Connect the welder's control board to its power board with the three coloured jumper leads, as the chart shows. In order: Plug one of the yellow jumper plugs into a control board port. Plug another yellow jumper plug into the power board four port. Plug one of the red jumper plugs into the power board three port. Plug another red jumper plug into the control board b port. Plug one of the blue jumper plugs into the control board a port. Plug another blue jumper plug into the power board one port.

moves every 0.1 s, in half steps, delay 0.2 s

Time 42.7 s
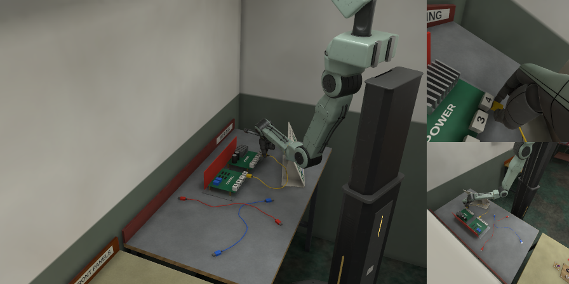C528 R569789751493600504549500587001t511547646i520579651m508554576r487551568e602730645

Rt504491501i500504499m500499503r500499503
R500500500t507489501i500500499m500499504r500498507
Rt507491502i500497499m500499509r500497508
Rt504496501i500496499m500499508r500498507
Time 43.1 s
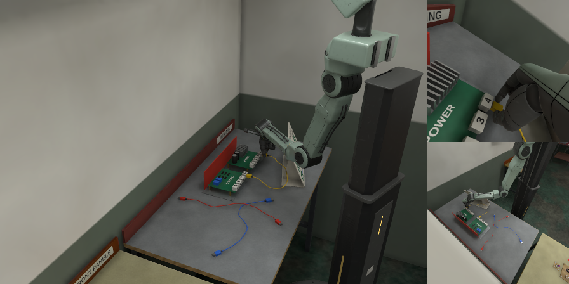C528 R569789752493600504549500587008t513541647i520582651m508554578r487551569e602730645

R497500500t502499501i500497500m500501505r500499505
Ri500498500m500500503
Rm500500503r500500502
hold
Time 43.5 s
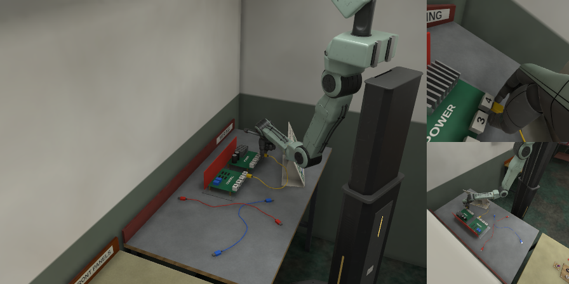C528 R569789752493600504549500587012t519535649i520579650m508553586r487548578e602730645

R503500497i500499500m499500502
R515502495
R529506494m500500501
R533506493
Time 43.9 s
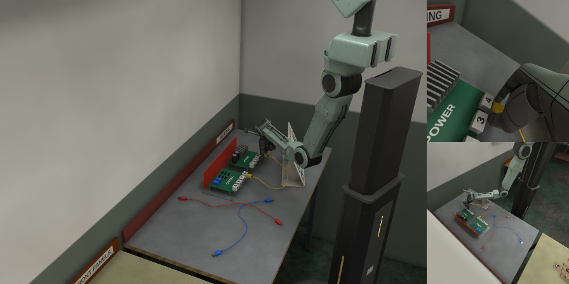C528 R569789752493600504549500587011t519535649i520578650m508552589r487548579e602730645

R532506494
hold
R504502499
hold
